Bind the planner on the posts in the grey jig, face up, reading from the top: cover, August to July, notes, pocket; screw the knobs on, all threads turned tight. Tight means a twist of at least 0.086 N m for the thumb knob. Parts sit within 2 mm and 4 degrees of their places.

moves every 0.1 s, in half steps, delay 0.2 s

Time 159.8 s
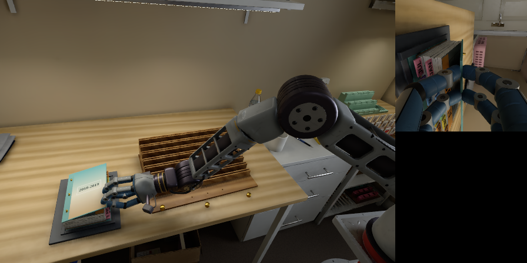C536 R444643359405525483476403490000t519493646i518508646m482508646r482493646e560553353

Rt500515492i500478488m500478489r500522488
Rt500501500i500499500m500499500r500501500
Rt500499500i500501500m500501500r500499500
hold
R498500500t500500499i500500499m500500499
Rt500500499m500500499r500500499
Rt500496500i500504500m500504500r500496500
Rt500494500i500505500m500506500r500495500
Ri500505501m500505501r500495501
Ri500502501m500502501
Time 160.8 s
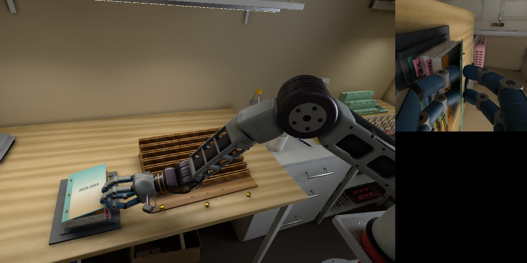C536 R444643359405525483476403490009t519488646i518513646m482513646r482488646e560553353

R512500501t500499501
R530496506
R549488511498502496500t500496500i500504500m500504500r500496500
R561480516491504489500t500492500i500508500m500508500r500492500
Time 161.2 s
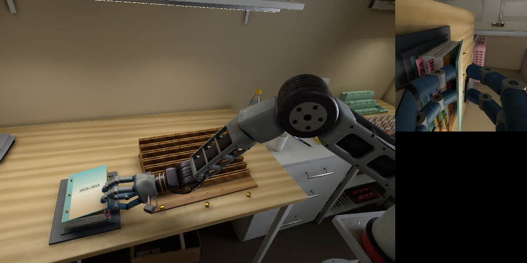C536 R447643359405525483476403490013t519486647i518514647m482514647r482486647e561551353

R574476521480512477500
R586482528465524462500
R596490530457532451500
R600498529454536447500
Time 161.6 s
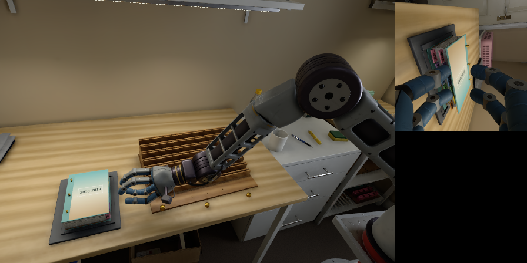C536 R463639364409539488460409508028t519478647i518521647m482521647r482478647e570537354

R600502527456538449500
R594502526461538454500
R588504522467538460500
R584506520472538464500
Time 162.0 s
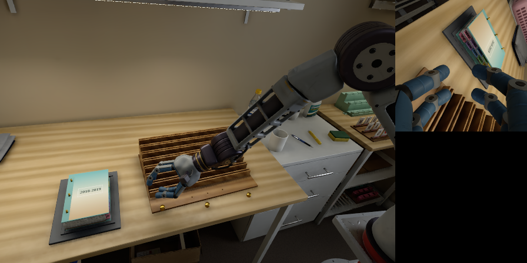C536 R485640370425566493440436548029t519478647i518522647m482522647r482478647e583522353

R579508519474538468500
R579510517476536472500
R579512513476536474500
R577512511478538473500
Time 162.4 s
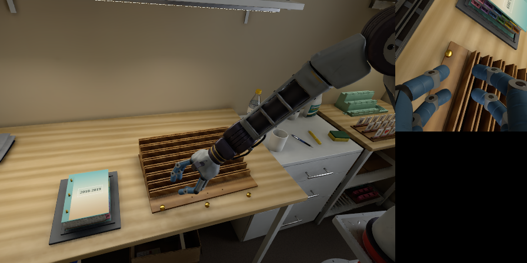C536 R505642375443582497447465577029t519478647i518522647m482522647r482478647e592515353

R577514509480540473500
R581514511482540475500
R583516509482542475500
R583514509484544473500
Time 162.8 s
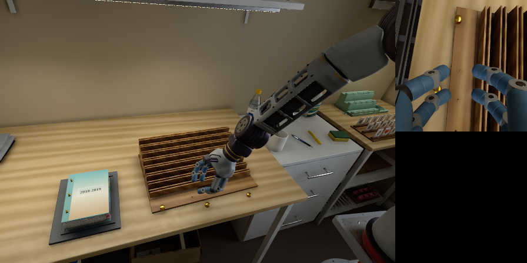C536 R521645377456590498464484592029t519478647i518522647m482522647r482478647e597511353

R583514509484544473500
R583514509486544471500
R585514508488548467500
R589514510490550465500
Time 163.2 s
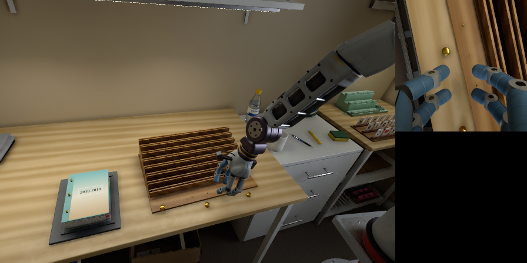C536 R541648379477597499499501600029t519478647i518522647m482522647r482478647e602509354

R593512510489552461500
R589512508491554458500
R569512507496544464500
R546512505498528474500
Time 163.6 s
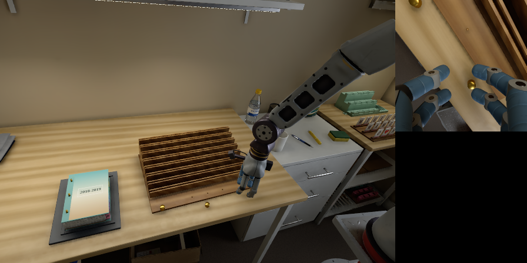C536 R559651381500600496534504594029t519478647i518522647m482522647r482478647e603509356

R522508501499514486500
R506502500
hold
hold
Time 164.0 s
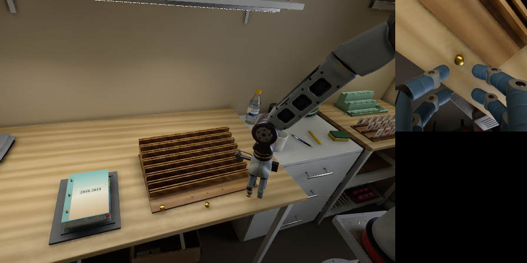C536 R566652381511599494546500589029t519478647i518522647m482522647r482478647e602510357

R498510498500510500500
R496522496500518500500t500502500i500498500m500498500r500502500
R494526498500518500500t500503499i500496499m500496499r500504499
R496524498500514500500t500508498i500489497m500489497r500512497
R498524498t500501500i500499500m500499500r500502500
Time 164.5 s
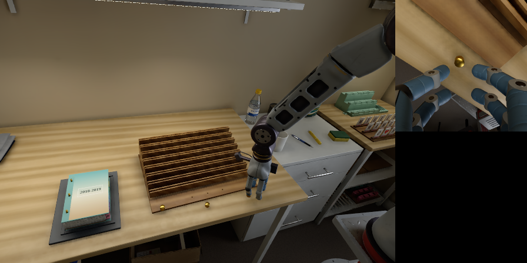C536 R565656381510599493555500584025t519479647i518521646m482520646r482479647e599512359

R500522498m500502501r500498501
R500512500
hold
hold
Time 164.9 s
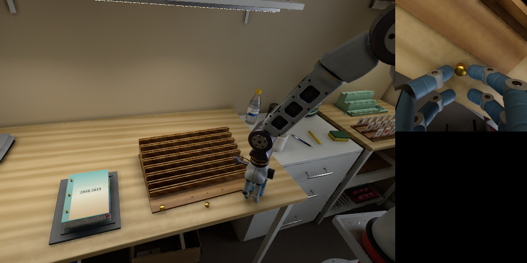C536 R565660381510599493557500582022t519481646i518519646m482518646r482481647e597515361

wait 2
Rt500502500i500499500m500498500r500502500
Rt500505500i500496500m500495500r500505500
Rr500505500
Rt500505500i500496500m500495500r500505500
Rt500505500i500495500m500495500r500505500
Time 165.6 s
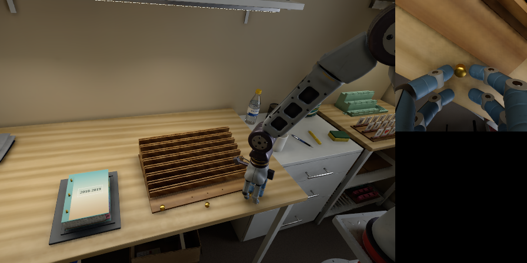C536 R565660381510599493557500582015t519485647i518516646m482515647r482485647e597515361

Rt500502500m500495500r500505500
Rt500499500i500501500m500495500r500506500
Rm500495500r500506500
Rm500495500r500506500
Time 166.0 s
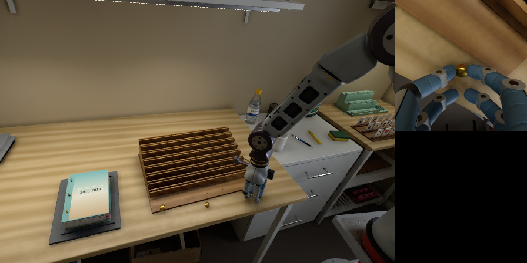C536 R565660381510599493557500582014t519486647i518515647m482510647r482490647e597515361

Rt500503499i500496499m500498499r500503499
Rt500508497i500489496m500492496r500508495
Rt500512495i500483493m500486492r500514492
R500498500t500512495i500482493m500484492r500515492
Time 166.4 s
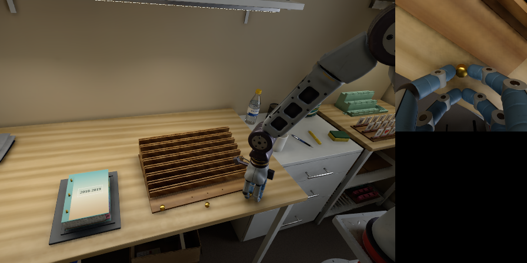C536 R565660381510599493557500582012t519487647i518515647m482507646r482494646e597515361

R500486500m500485493
R498472500500496500500
R486468499500476502500i500484493
R470472496498454502500
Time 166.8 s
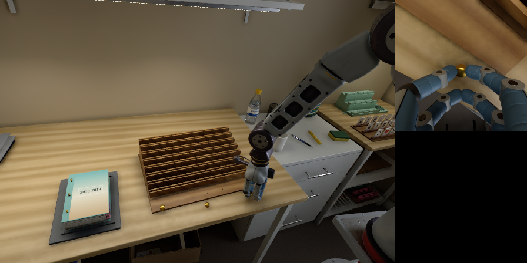C536 R565656381510599493554500584010t519488646i518513646m482506646r482495646e599513359

R457480493496432502500
R447488493496416504500
R439492490494404504500
R433492488494396504500
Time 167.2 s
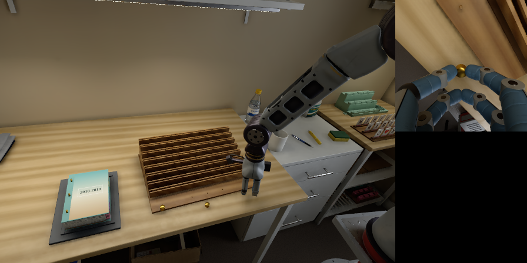C536 R556652380510599497511502599010t519488646i518513646m482506646r482495646e597513356

R431492489494392506500
R431490489494392506500
R429490489494392506500
R427490487494392506500
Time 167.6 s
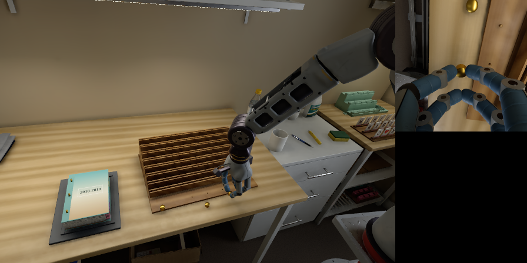C536 R541650377508600501437505577010t519488646i518513646m482506646r482495646e592515352

R427490487494392506500
R429488489496392504500
R429490489496392504500
R429490487496390506500
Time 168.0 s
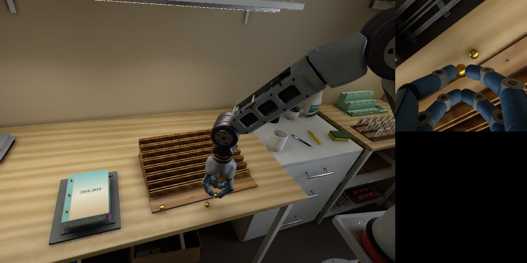C536 R525648374503600502400503507010t519488646i518513646m482506646r482495646e586519350

R429490487496390506500
R429488485496392506500
R431490487496392506500
R431490487498390506500
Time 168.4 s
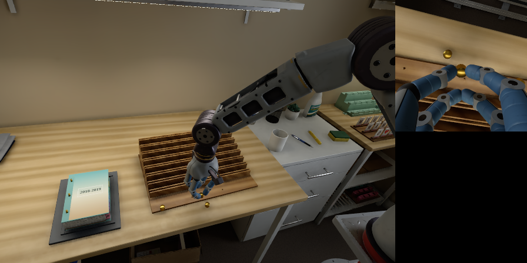C536 R510645371498600501427499431010t519488646i518513646m482506646r482495646e581523348

R431490487498390506500
R429488485499390508500
R431490487499392508500
R433490486499392508500
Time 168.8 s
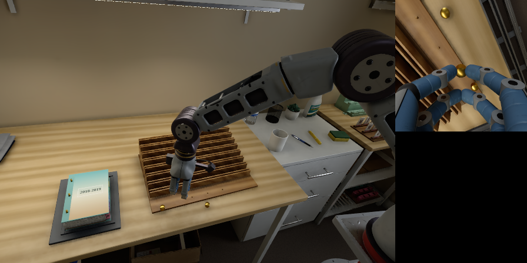C536 R494643368495600497501497400010t519488646i518513646m482506646r482495646e574530348

R437490486499396508500
R443490486499406508500
R457492489499428508500
R474496494498450506500
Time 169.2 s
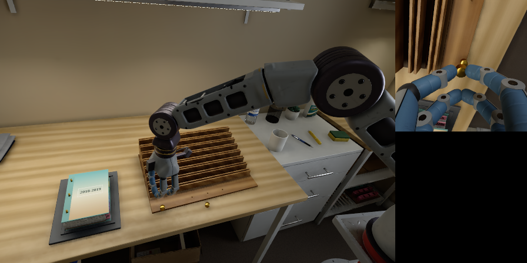C536 R481640365494599492570498429010t519488646i518513646m482506646r482495646e567538348

R486498499498474502500
R496500500500492500500
hold
hold
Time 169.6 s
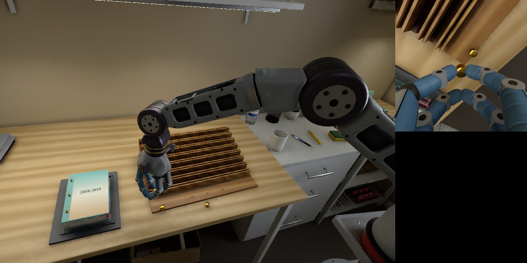C536 R477640364494599490585500448010t519488646i518513646m482506646r482495646e565542348

Rt500506498r500515493 B501501500
R500500500t500496503i500506504m500501501r500499501 B507502500
Rt500499503i500502504m500498501r500501501 B518503500
Rt500501502 B530505500
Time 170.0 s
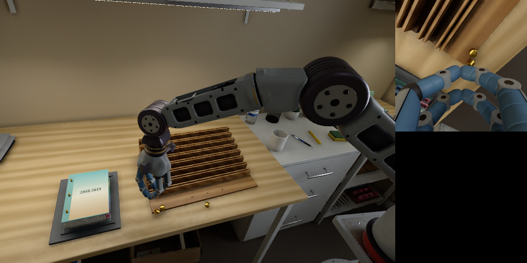C536 R476640363494599490585500447000t519493645i518506644m482506646r482494646e564541347

Rt500504501i500496501 B542507500
Rt500503499i500496499m500495498r500505498 B495499500
Rt500507496i500489495m500488494r500512494
Rt500510495i500485493m500484493r500516493
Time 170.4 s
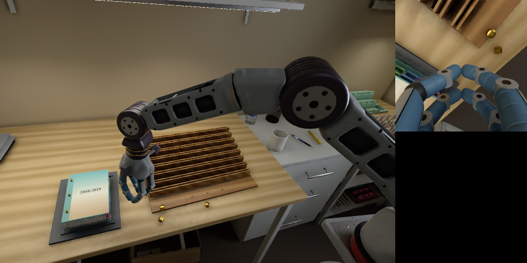C536 R463641359494599490585499447000t519494647i518507647m482506647r482493647e552542344

Rt500512494i500482491m500481490r500519490
Ri500483492m500482491r500518491
Rt500511495i500484492m500483491
Rt500510495i500485492r500517491
